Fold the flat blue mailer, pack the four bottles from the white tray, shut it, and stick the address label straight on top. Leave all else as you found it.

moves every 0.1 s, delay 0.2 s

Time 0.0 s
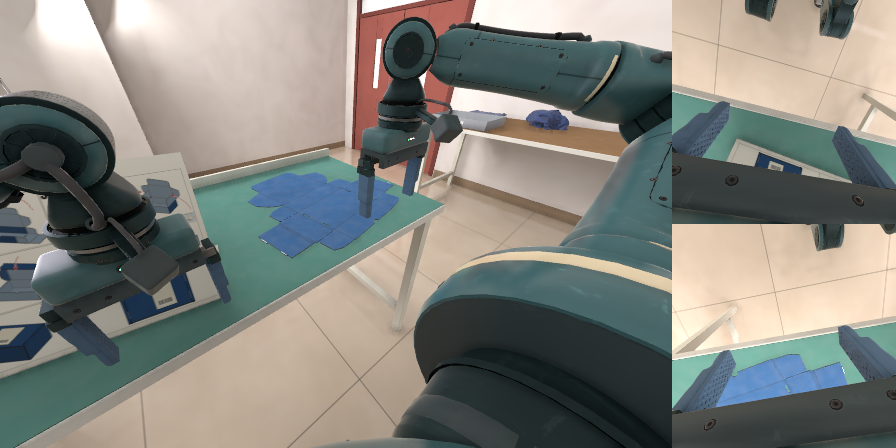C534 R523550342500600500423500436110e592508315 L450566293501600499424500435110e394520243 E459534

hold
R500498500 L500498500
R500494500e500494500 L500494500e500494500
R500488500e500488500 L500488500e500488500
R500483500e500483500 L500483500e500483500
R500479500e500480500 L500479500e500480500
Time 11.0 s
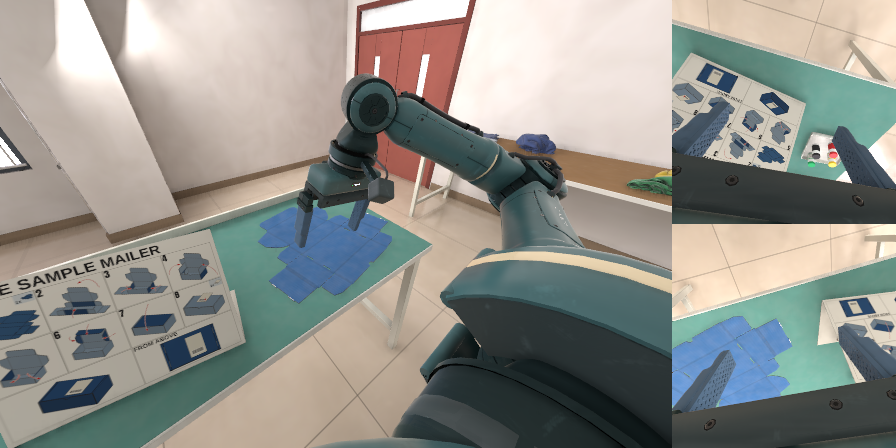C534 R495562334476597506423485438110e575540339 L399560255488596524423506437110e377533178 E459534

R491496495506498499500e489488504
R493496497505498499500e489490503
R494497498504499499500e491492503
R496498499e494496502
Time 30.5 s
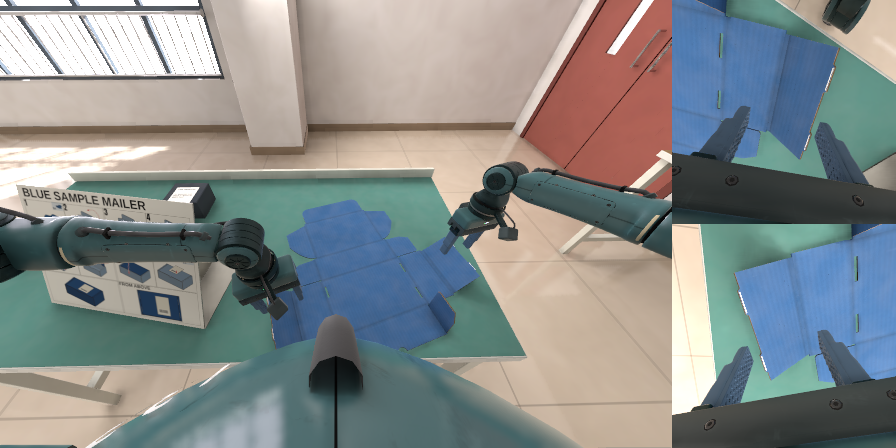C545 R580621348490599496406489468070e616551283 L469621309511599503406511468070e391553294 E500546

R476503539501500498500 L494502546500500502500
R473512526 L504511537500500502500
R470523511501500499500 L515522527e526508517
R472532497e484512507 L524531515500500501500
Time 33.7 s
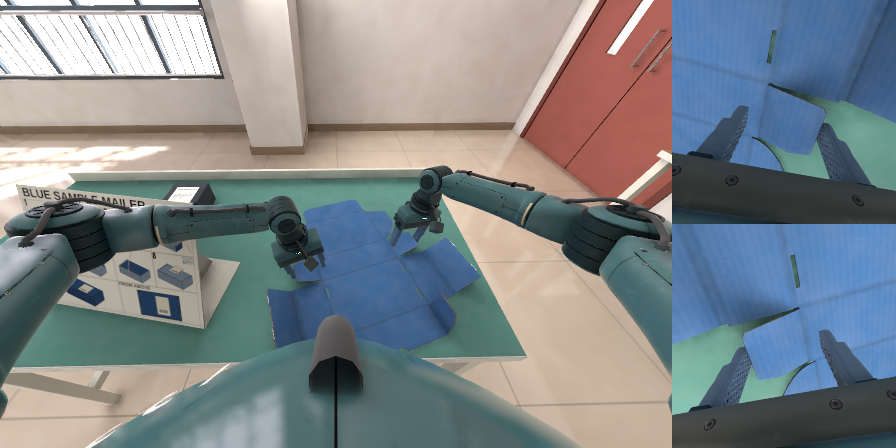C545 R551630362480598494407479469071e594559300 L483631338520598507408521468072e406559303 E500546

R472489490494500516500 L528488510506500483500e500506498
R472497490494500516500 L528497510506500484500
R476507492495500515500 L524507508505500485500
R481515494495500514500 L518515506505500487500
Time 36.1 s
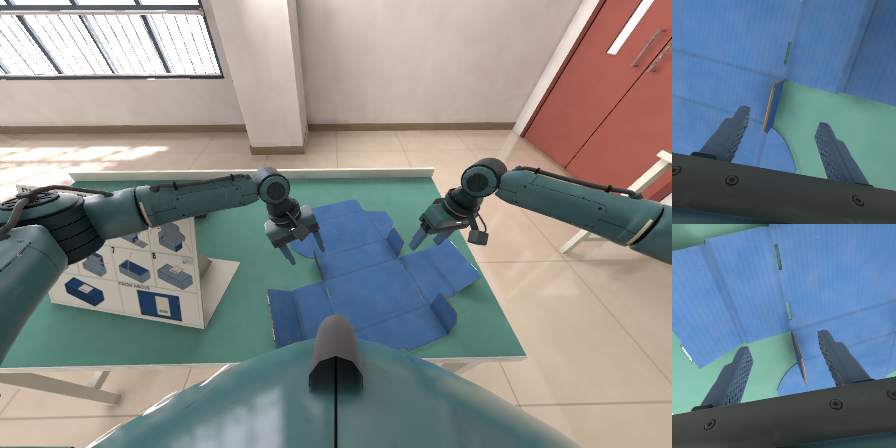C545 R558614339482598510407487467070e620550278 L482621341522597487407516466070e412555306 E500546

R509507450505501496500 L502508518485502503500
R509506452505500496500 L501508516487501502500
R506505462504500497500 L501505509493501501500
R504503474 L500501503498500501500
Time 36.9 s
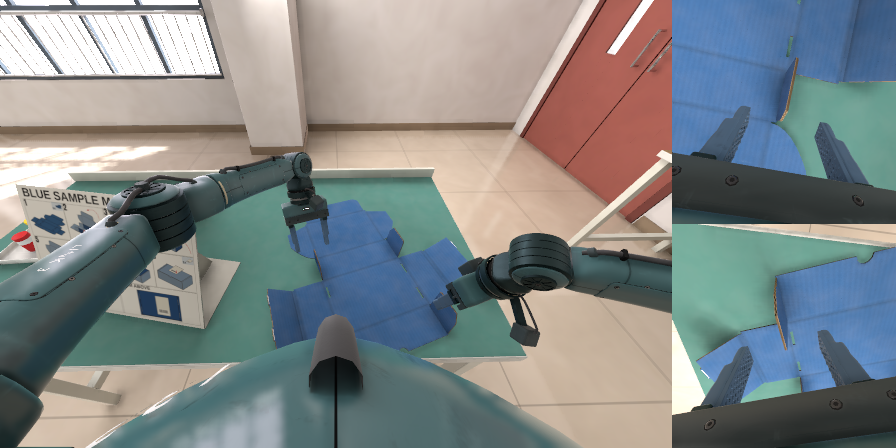C545 R564617308492597523405500468070e630548257 L483625350514590459405500468070e435558312 E500546

R501511500510501503464 L501509496500500500464
R502520499519501506500 L503518492
R503522496521500508500 L504520491
R502520497521500508500 L504518492
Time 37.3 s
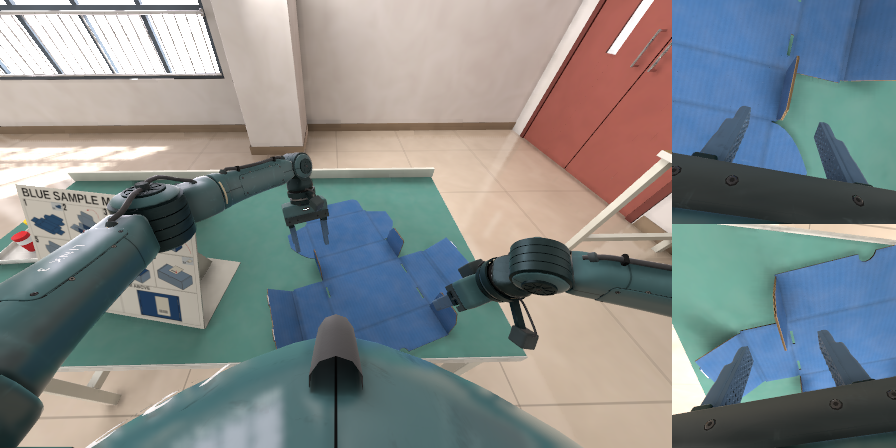C545 R564621308490594532405500469063e631548252 L484627348514590460405500468060e435560311 E500546

R500513497514499506500 L503513494
R499505497506499502500
R500501499 L500501500501500500500
hold
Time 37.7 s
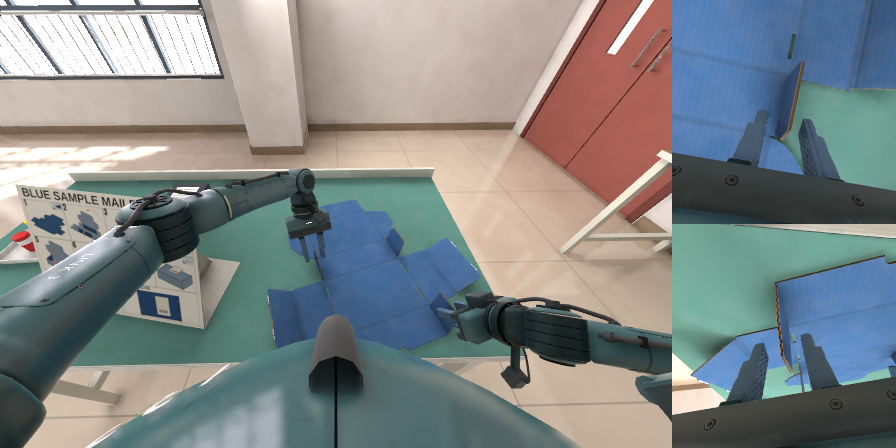C545 R564628307482583553405500468034e632548246 L485634346514590459405500468034e435563310 E500546

hold
R500500500500500500466 L500500501500500500466
hold
L500499500
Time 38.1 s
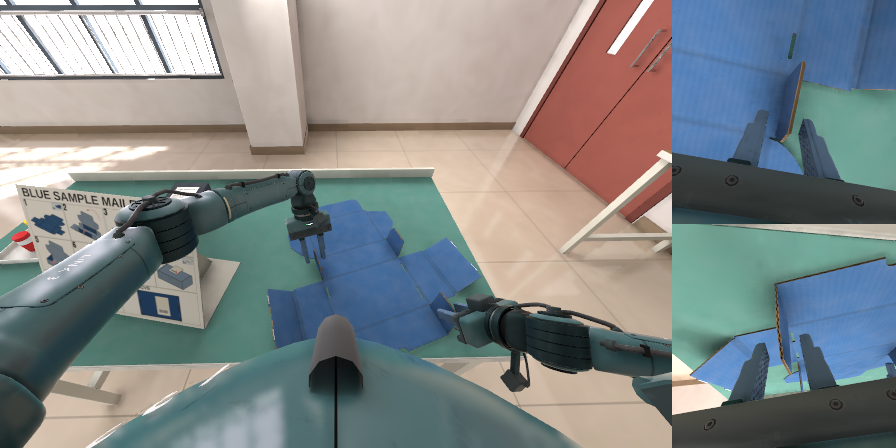C545 R564628307482582554405501468033e633548246 L485634345514591460405500468034e434563310 E500546

hold
L500500500
hold
hold
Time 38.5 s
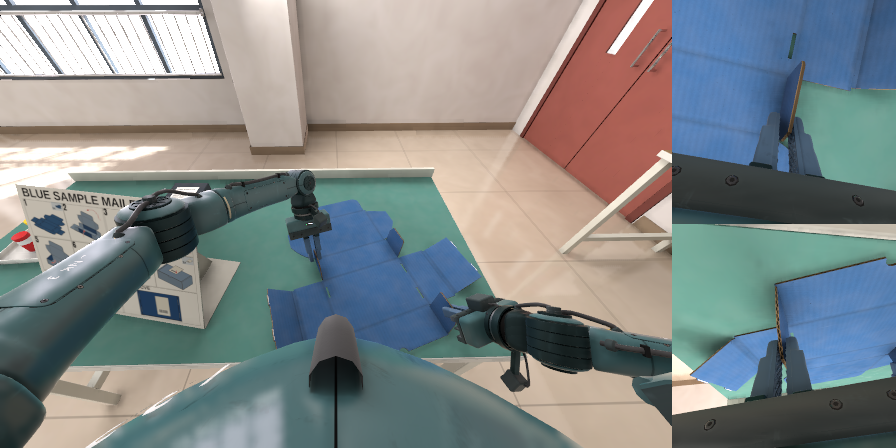C545 R564628307482582555405500468003e633548246 L485634346514591460405500468004e434563310 E500546

hold
hold
R501499504493501497500
R500497508485501494500
R499495510480501492500
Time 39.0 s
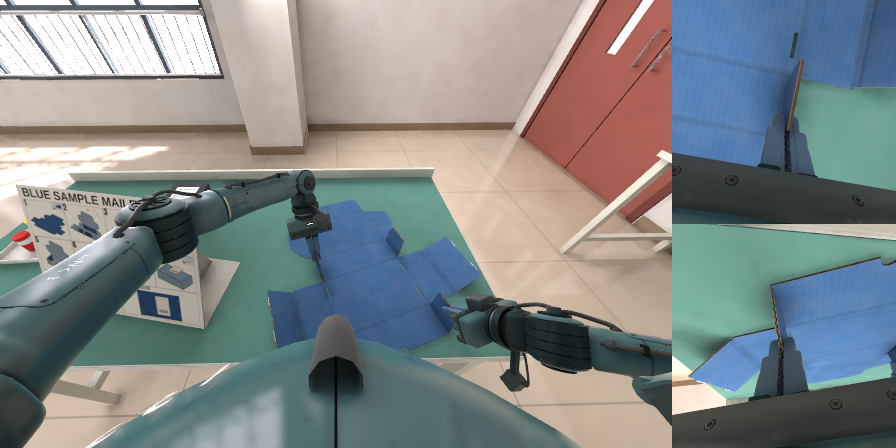C545 R564627307482584552405500468002e632548247 L485634346514591460405501467002e434563310 E500546

R498496512476500491500e488505543
R497496514472500489500e481506554 Le501497501
R496497516470500488500
R495499516470501489500
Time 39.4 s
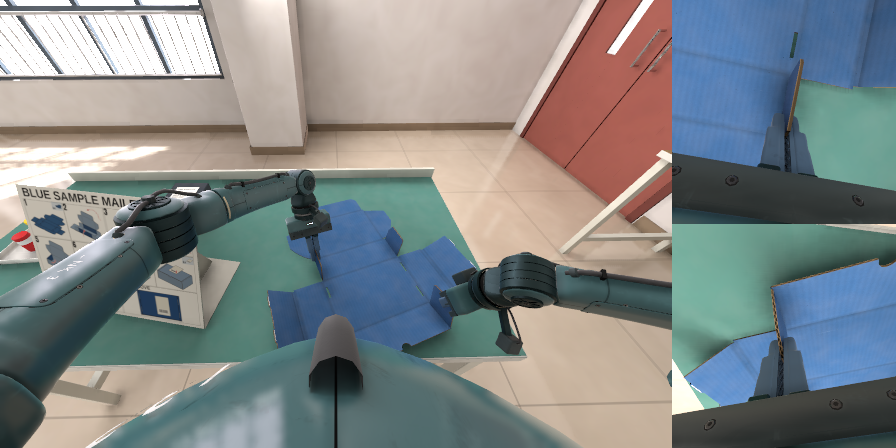C545 R563625313493598519405500467003e627551264 L485634346514591461406500467002e434562310 E500546

R494502517470501489500
R494505517471500489500
R494508516472500489500
R495511515474500490500
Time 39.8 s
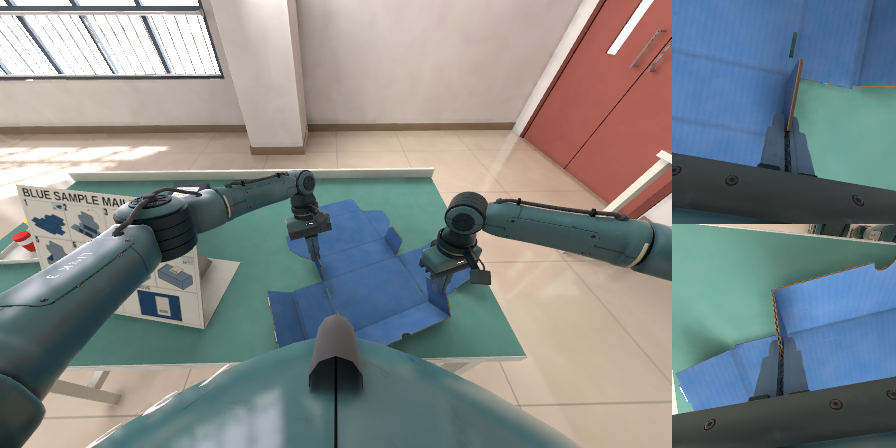C545 R560624319508596473405499468002e612554288 L485634346514591461406500467003e434562311 E500546

R496510509484500493500
R499509503495500498500
hold
hold
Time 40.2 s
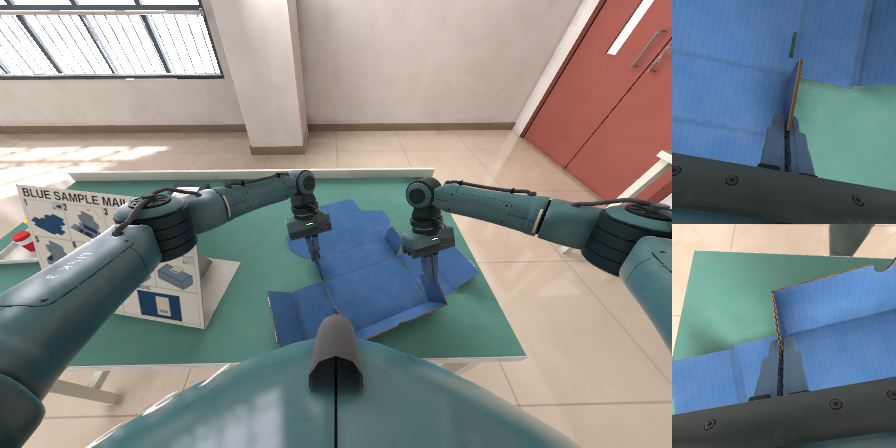C545 R559625324518584449405500468002e597558299 L485634346514591461406500467003e434562311 E500546

R502509495515500505524
R504510491529500510500e547491466
R505509489534501512500e552490456
R503501492534501513500
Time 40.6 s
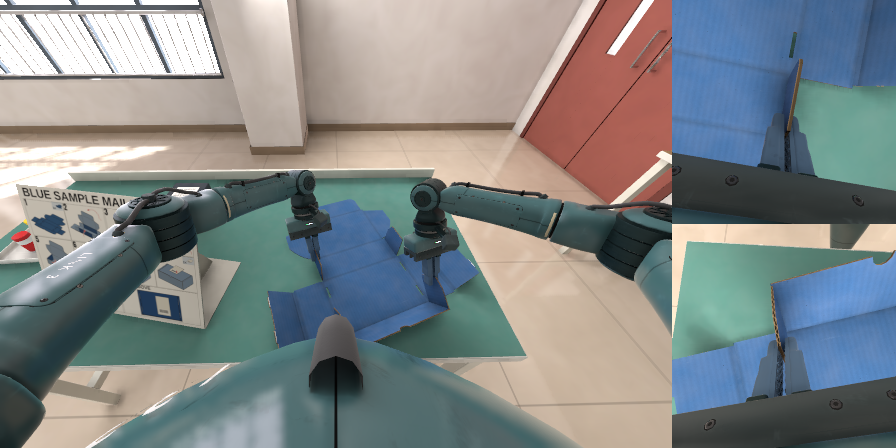C545 R559626322514591461405500468009e601557296 L485634346514591460406500467003e434562310 E500546

R502499492534500512500
R503498491533500512500
R503497491532500512500
R503496491531500512500
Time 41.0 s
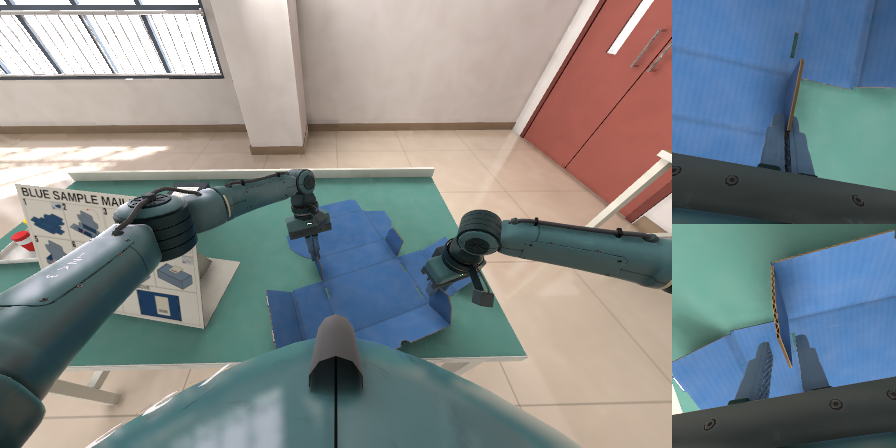C545 R561627318495598517405501468026e624553270 L485633346514591460405500468002e434562310 E500546

R502495492527500510500
R502495493523500509500
R502496494521500508500
R501497496514500505500
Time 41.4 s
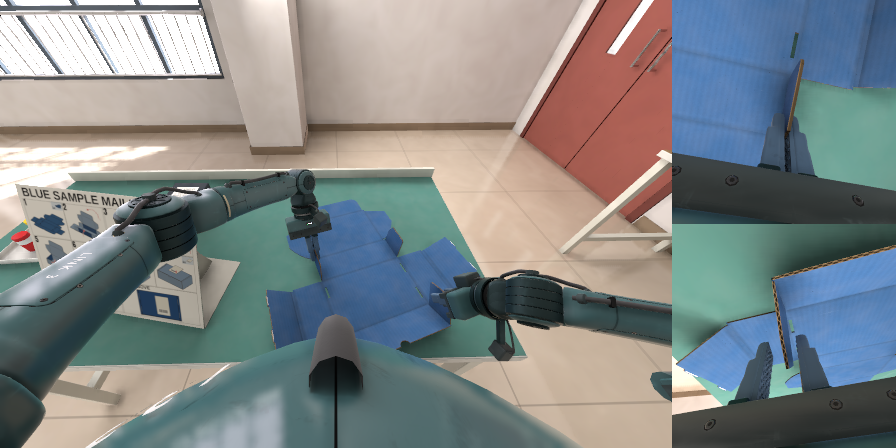C545 R562625314482582555405500469026e631550250 L485633346514591460405500468002e434562310 E500546

R500498499506500502500
hold
hold
R500501500500500500474
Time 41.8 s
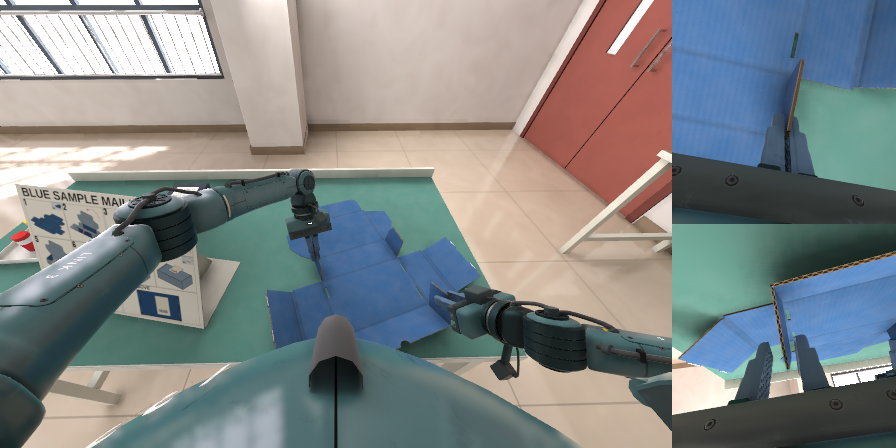C545 R562624313478573565405500468026e632549246 L485633346514591460405500468002e434562310 E500546

hold
hold
hold
hold
R502500501500500499500
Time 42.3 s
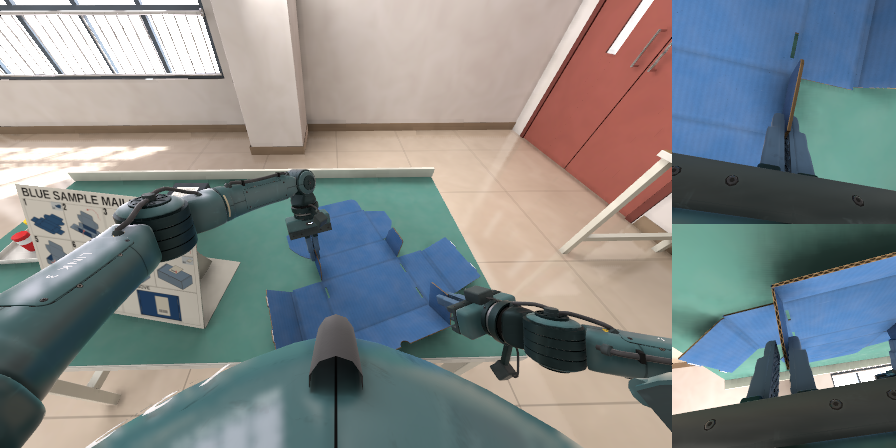C545 R562624313478573565405500468007e632549246 L485633346514591460405500468002e434562310 E500546

hold
R501500504494500497500 L499497498507501503500
R499500509486500494500 L500493496515501506500
R498500512480500492500 L501490495520501508500
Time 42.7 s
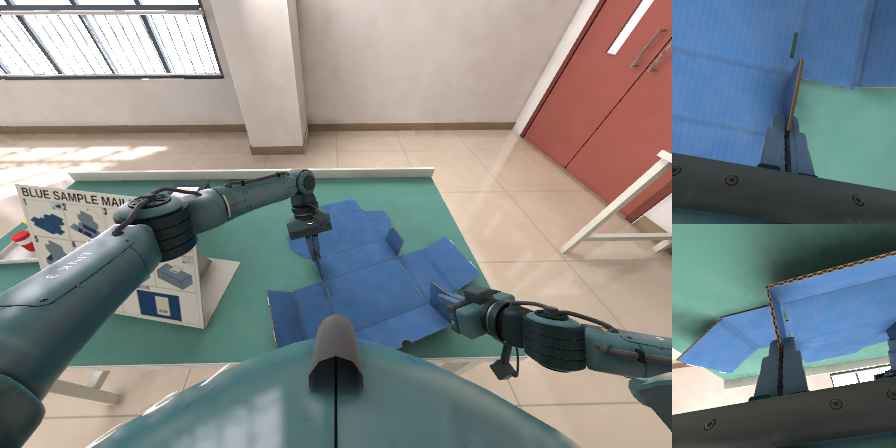C545 R562624313478574564405499468002e632549247 L485633345514591461406500467002e432561310 E500546

R497502513477500490500e488506541 L502489492523501508500
R497503515474500490500e483505549 L503489490526501509500
R496506515473500489500 L504490488528501510500
R496508515473500489500 L505491486528501510500e503483504
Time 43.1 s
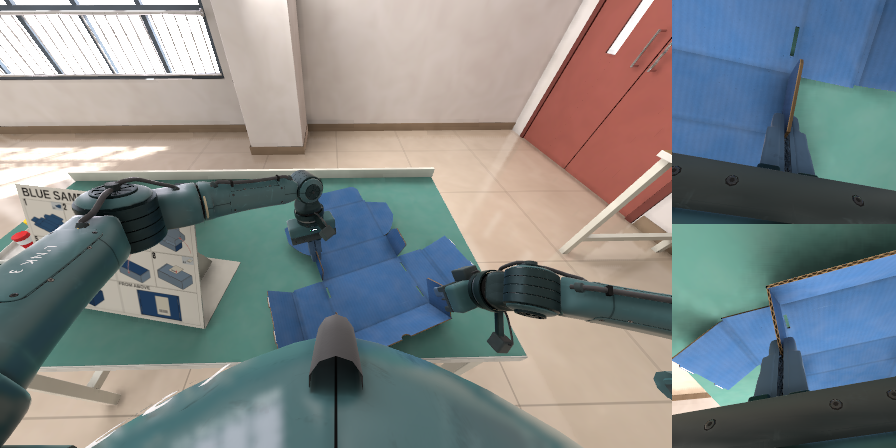C545 R560624318487592537405499468002e627551264 L486629342503600492405500467003e422554310 E500546

R496511515474500490500 L506492485527501509500
R496513514474500490500 L506495485527501509500
R496516512474500489500 L507497485527501510500
R497516510476500490500 L507499484527501510500
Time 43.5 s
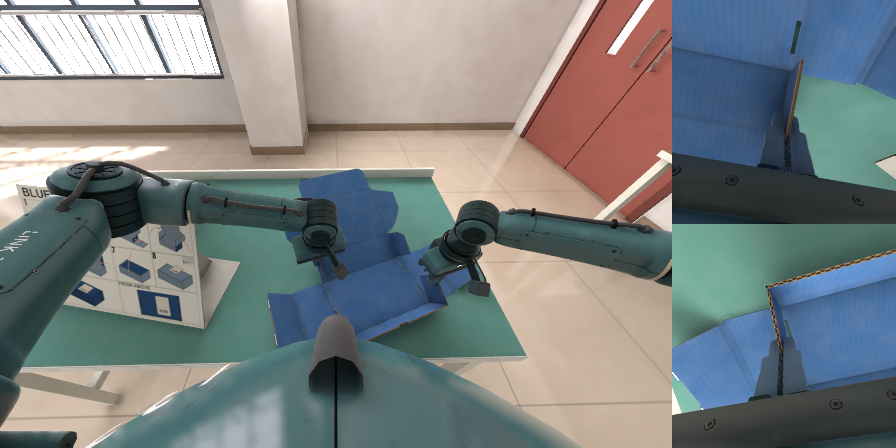C545 R559625325500600495405499468002e614554286 L488626337488593534406500467003e426549312 E500546

R498513505486500494500 L507501484527501510500e541514502
L507503484527501510500e546517499
L507506484526500510500e547524494
L506508485524500509500e544528489
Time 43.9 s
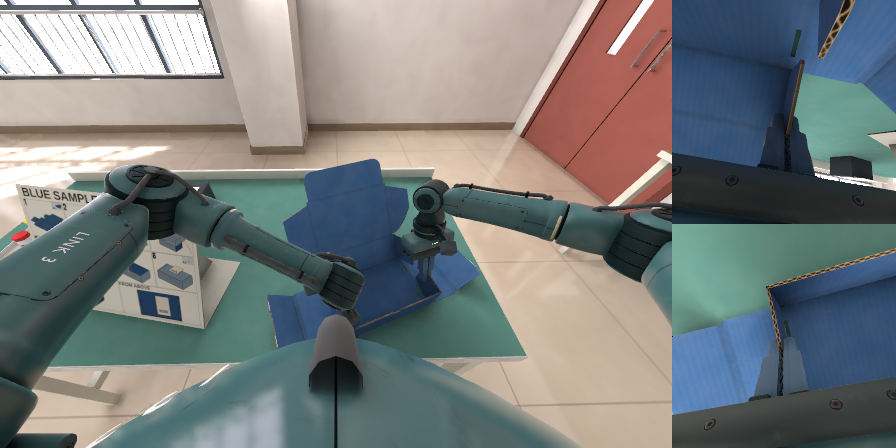C545 R557628328511594467405500468002e602557296 L490624331477572566405500467003e438552313 E500546

L504509490522501508500
R501506500 L502509497508500503500
L500508500501500501500
hold
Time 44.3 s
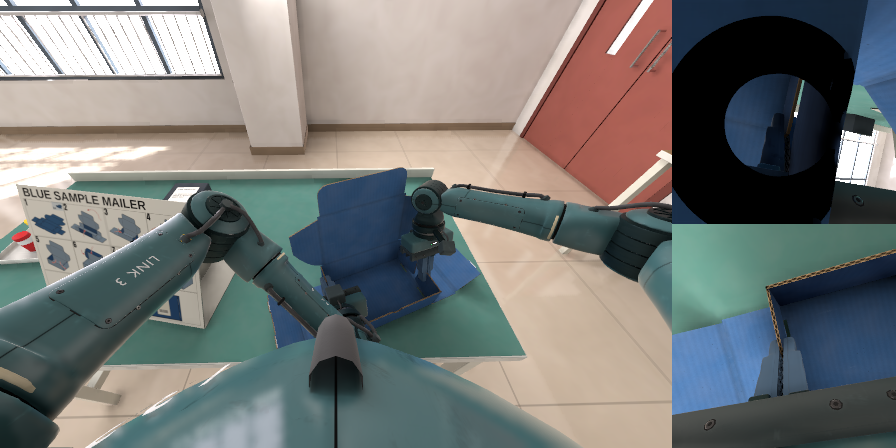C545 R557629329511594467405500468002e602557296 L492625325471540587405501468003e455562310 E500546

hold
R501506500500500500510
hold
R500503501
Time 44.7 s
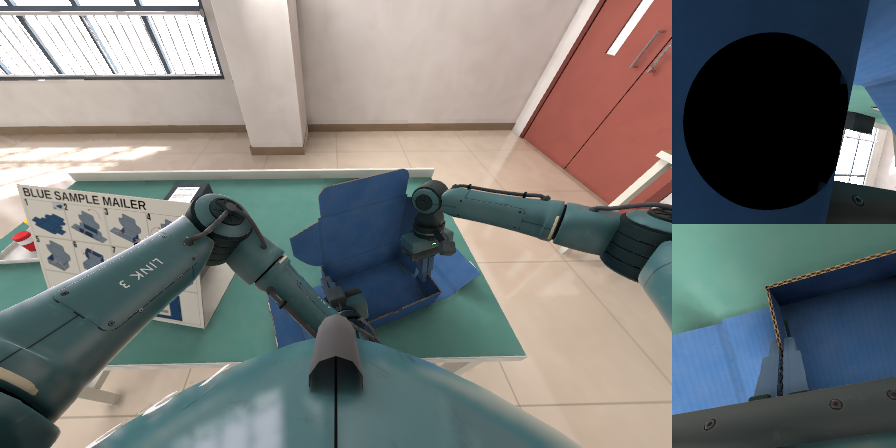C545 R557629328511594467405500468007e602557296 L492625325471540587405501468002e455562310 E500546

hold
R500498501502500501500
R501485500510499504500
R501470499518498507500
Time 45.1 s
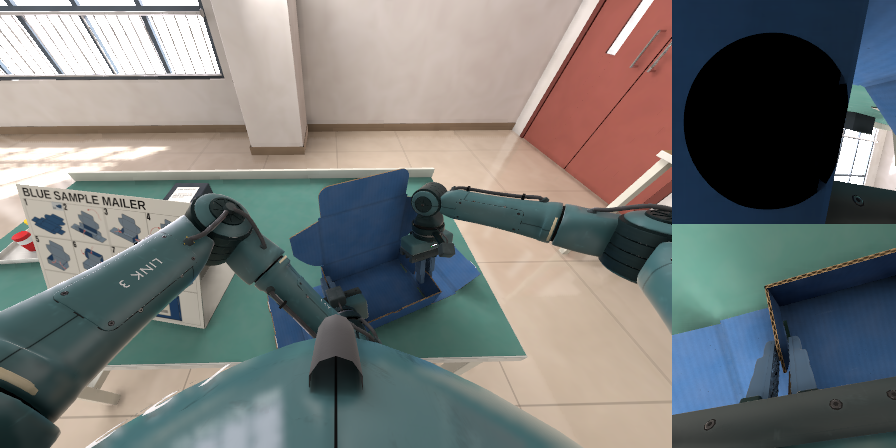C545 R557630328511594467405500468012e602557296 L492625325471540587405501468002e455562310 E500546

R501463498521498508500
R503465500519498508500e531480472
R520481511511499508500
R538498523502500507500
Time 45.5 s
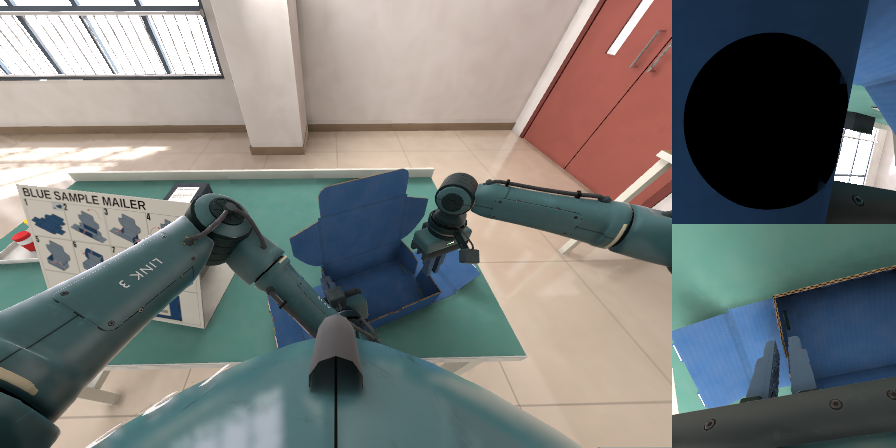C545 R558615327501600496406500465012e616550285 L492625325471540587405501468002e455562310 E500546

R547506529497500507500
R548506530496500507500
R548505530497500507500
R546507529497500507500
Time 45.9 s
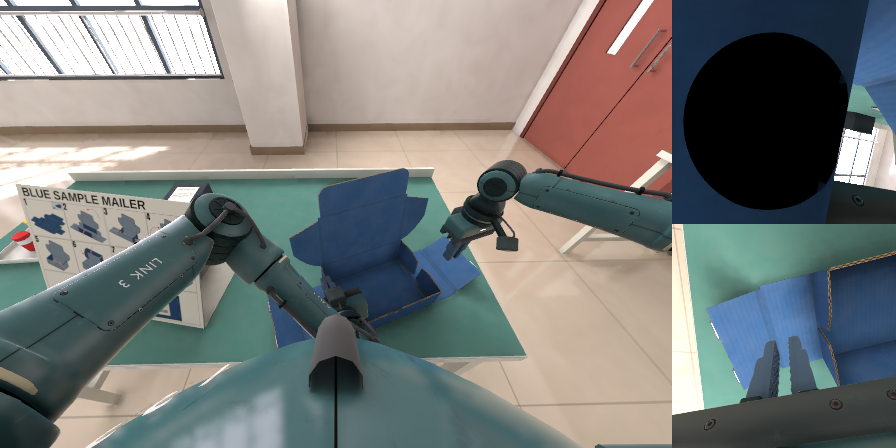C545 R576615338490599496407489465012e621548278 L492625325471540587405501468002e455562310 E500546

R541517525497500508500
R533529521496500509500
R520543512496500510500
R506550504496500511500e480524516
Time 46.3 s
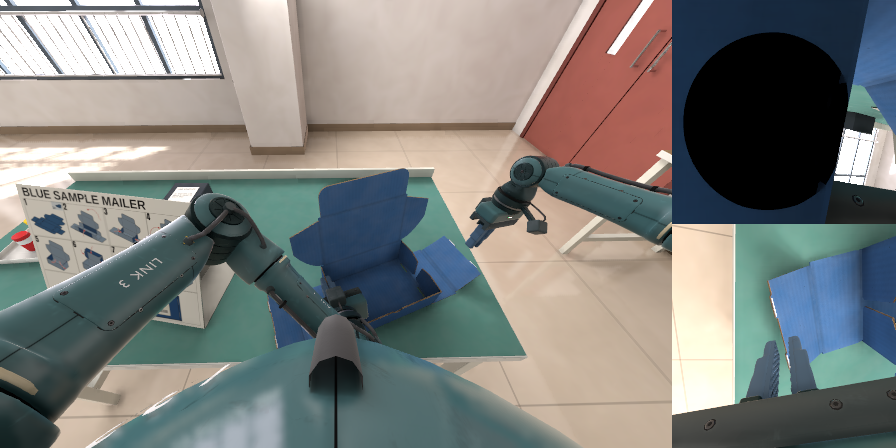C545 R594622349477597491409476466012e617553282 L492625325471540587405501468002e455562310 E500546

R487536495495500512500
R472516490495500512500
R469501488495500513500
R474495490495500513500
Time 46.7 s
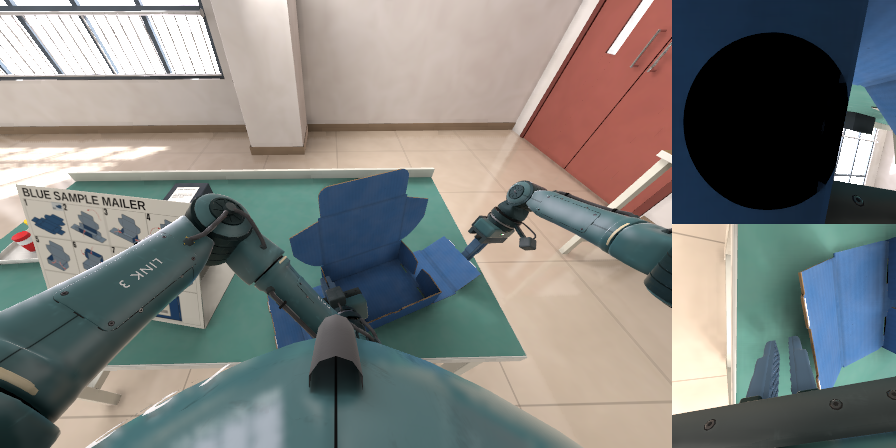C545 R590636347460591485415458468012e611561286 L492625325471540587405501468002e455562310 E500546

R482498493496500509500
hold
hold
hold
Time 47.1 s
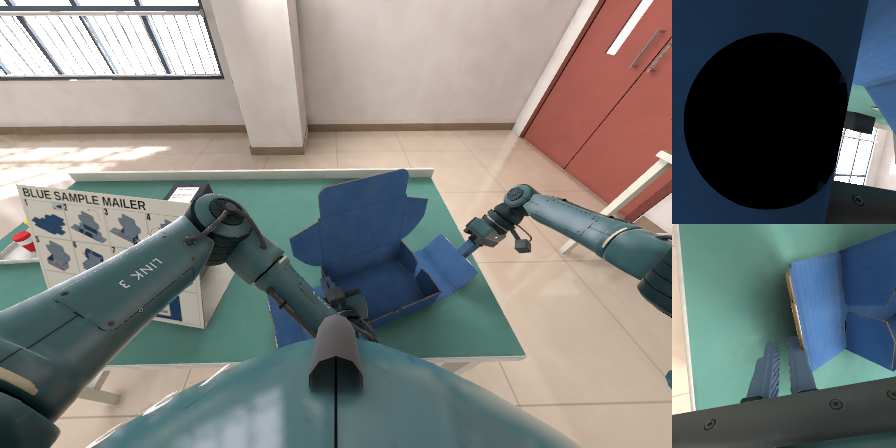C545 R584633345448584482422445471012e611563285 L492626325471540587405501468002e455562310 E500546

R494504498499499501540
R492500497498499503540
R485492494497499504540
R476482491497499505538
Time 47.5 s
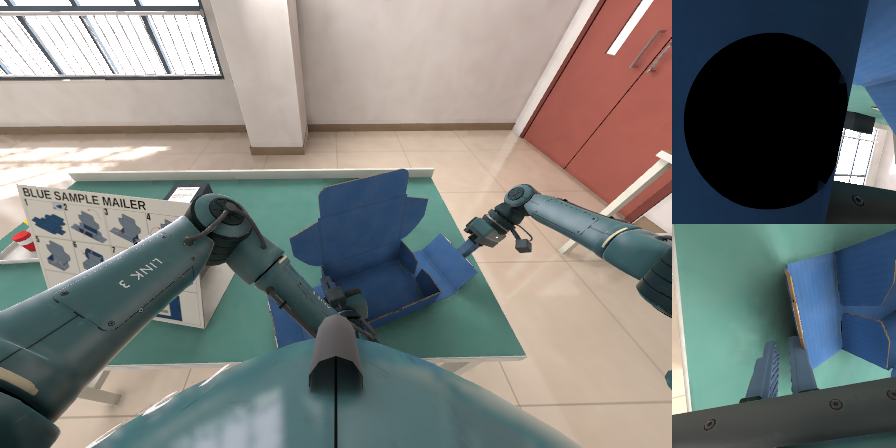C545 R584633345446582481423443471020e611563285 L492625325471540587405501468002e455562310 E500546

R474478490500500504500
R473480490503500503500e515489487
R469485490506500503500
R468490490508500503500
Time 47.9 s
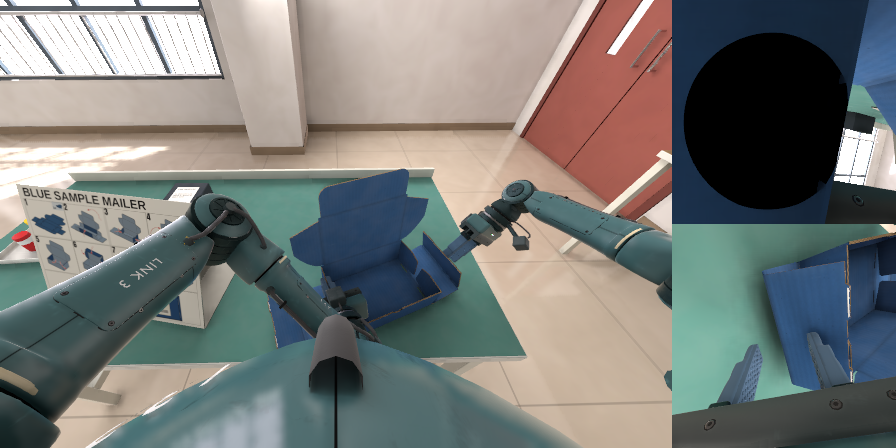C545 R573624341442579481427439470058e616560281 L492625325471540587405501468002e455562310 E500546

R468495489510500502500
R469498489511500500500
R472499490514502496500
R477501493517503492500
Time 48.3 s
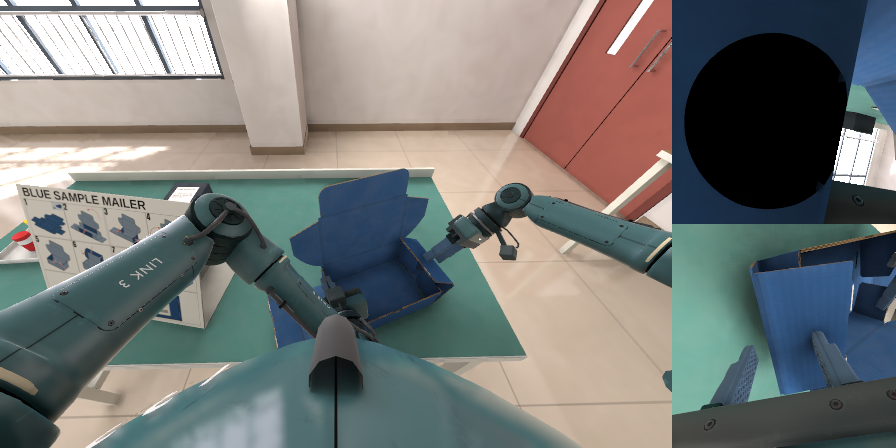C545 R559621336440580493428442462058e621558275 L492625325471540587405501468002e455562310 E500546

R480503497518505489500
R483506502518506487500
R489512505518508486500
R495519507518509485500
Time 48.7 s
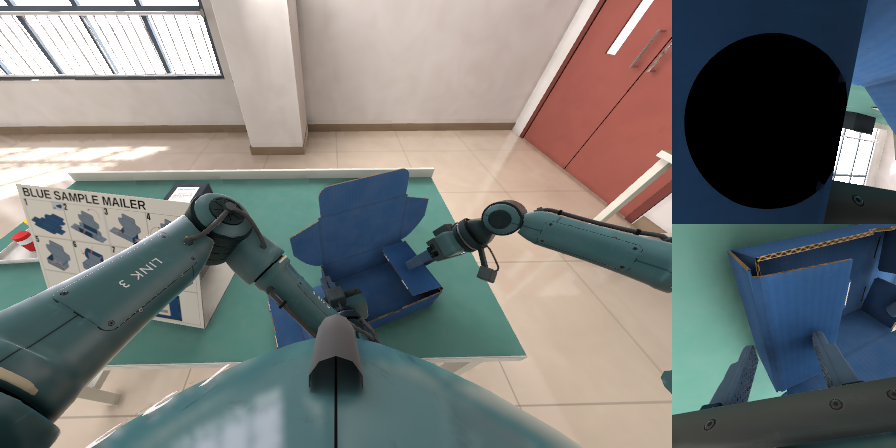C545 R550622335454587518417466455058e623556271 L492625325471540587405501468002e455562310 E500546

R501524506516510485500
R504524505514510485500
R504516504509507490500
hold
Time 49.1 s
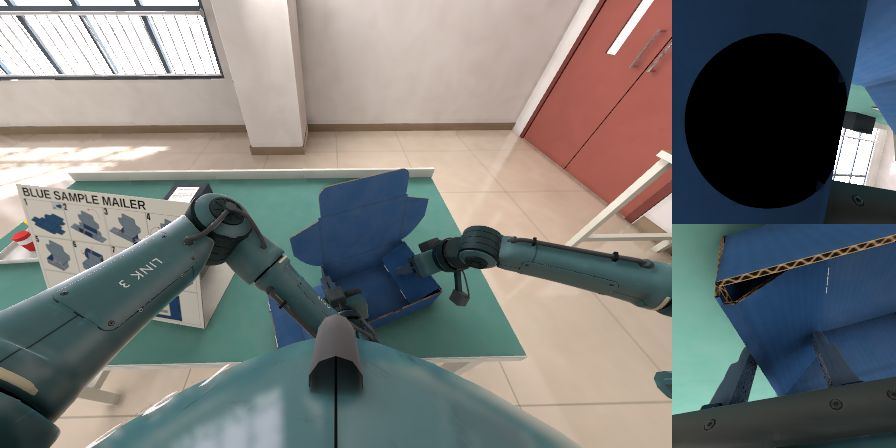C545 R549629336475588541408492461058e622560272 L492625325471540587405501468002e455562310 E500546

hold
hold
R503502503500500500460
R506504504500500500460
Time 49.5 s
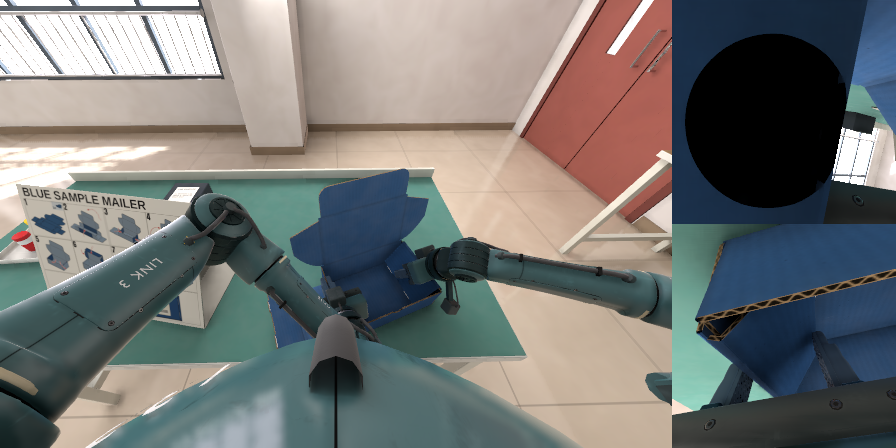C545 R549632337482587547407500464059e620563273 L492625325471540587405501468002e455562310 E500546

R508505504500501500460
R507505503500501499462
R507504503500500499500
R506504503
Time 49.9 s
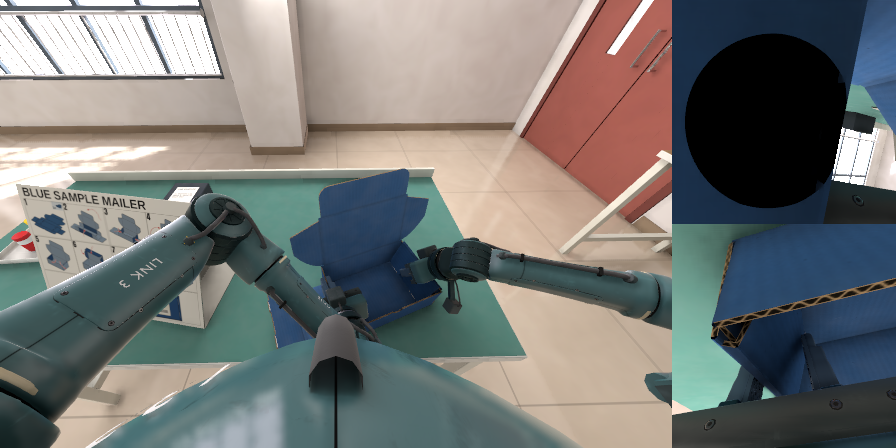C545 R552633338482587547406500465028e620563272 L492625325471540587405501468002e455562310 E500546

hold
hold
R501501501
hold
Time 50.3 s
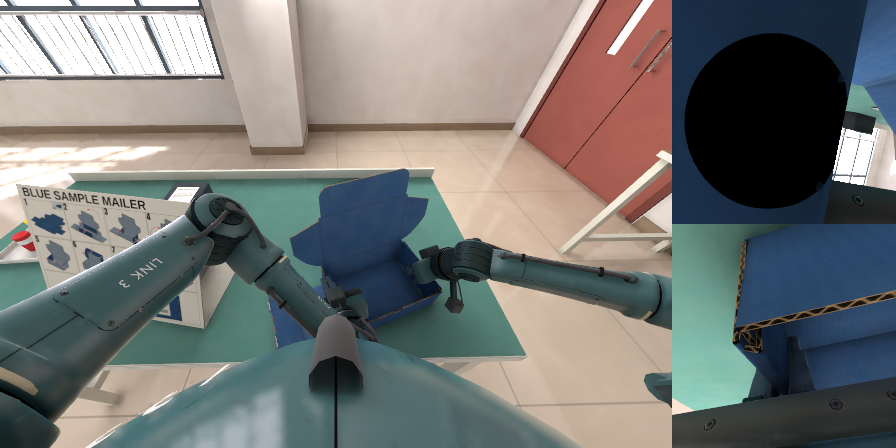C545 R553634338483587547406501465009e621563272 L492625325471540587405501468002e455562310 E500546

hold
R501507501
R501513501
R501516501
R501517500
R501517500e497503503
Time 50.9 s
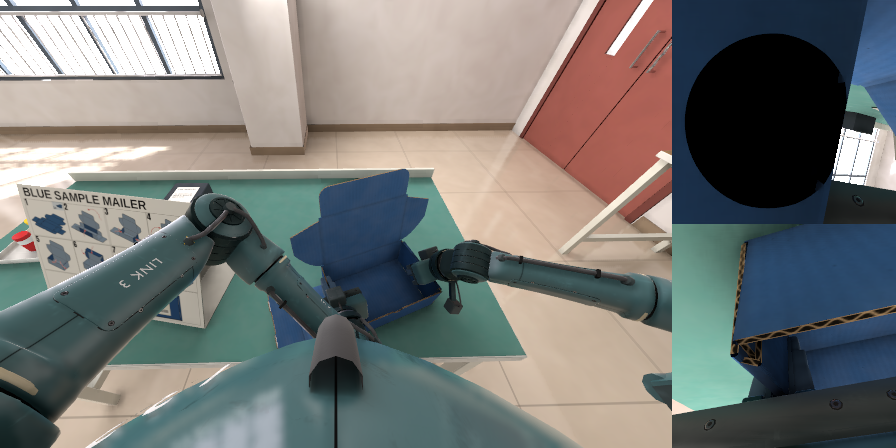C545 R553636339483586548407501465009e620564272 L492625325471540587405501468002e455562310 E500546

R501518500
hold
hold
R501516501500500501500
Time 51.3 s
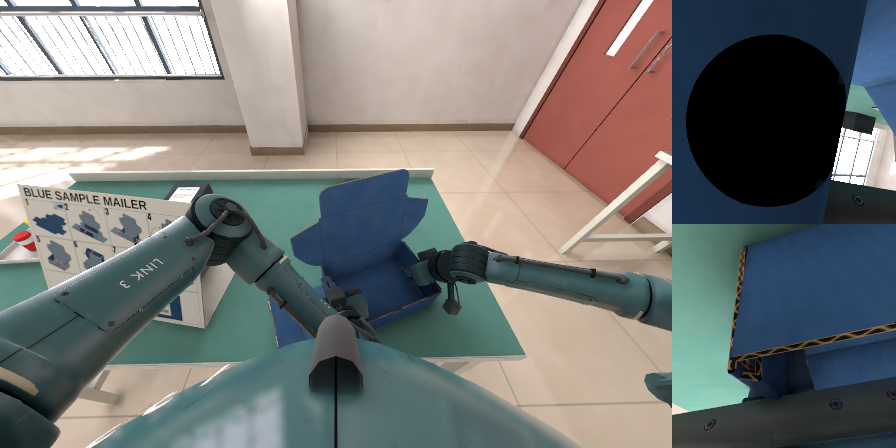C545 R553637339483587547406501465009e620564273 L493626325471539587405501468002e455562310 E500546

hold
hold
hold
R501515501
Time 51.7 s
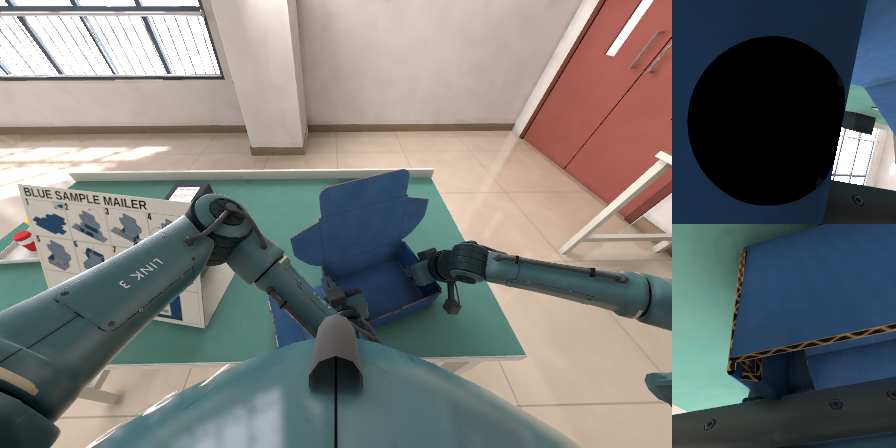C545 R553637339483587546406501465009e620564273 L493626325471540587405501468002e455562310 E500546

hold
hold
hold
hold
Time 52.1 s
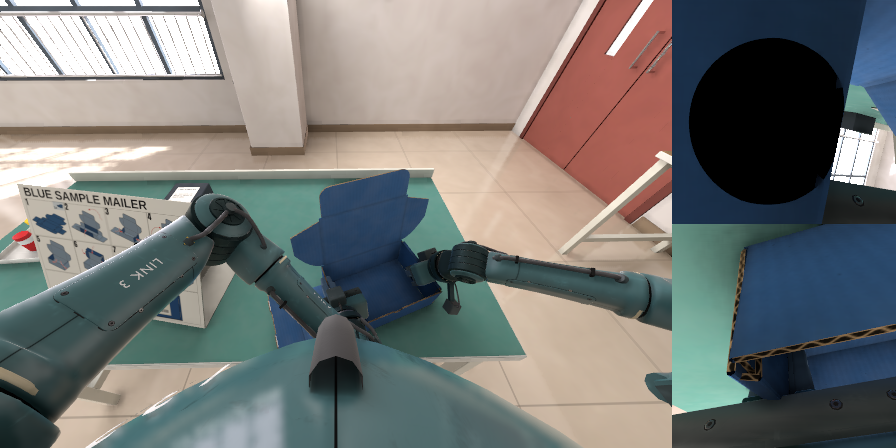C545 R553637339483587546406501465009e620564273 L493626325472540587405501468002e455562310 E500546

hold
hold
hold
hold
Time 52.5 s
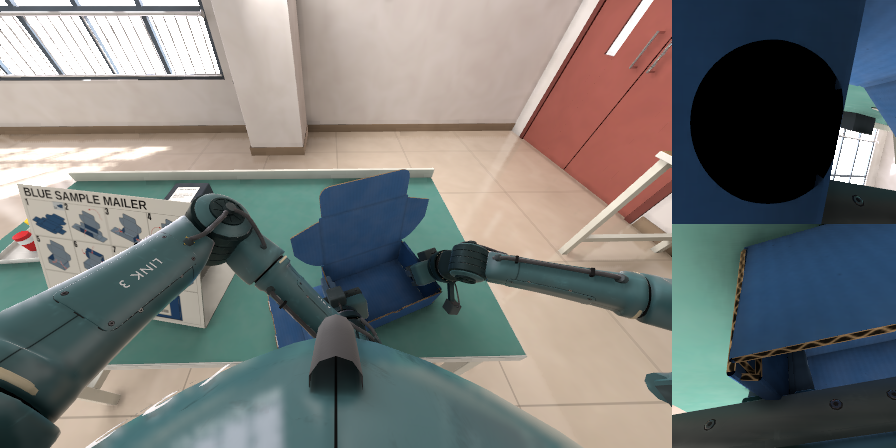C545 R553637339483587546406501465009e620564273 L493626325472540587405501468002e455562310 E500546

hold
hold
R500509502501498501495 L500508501501499502510
R500505503501497501495 L500507500499499501500
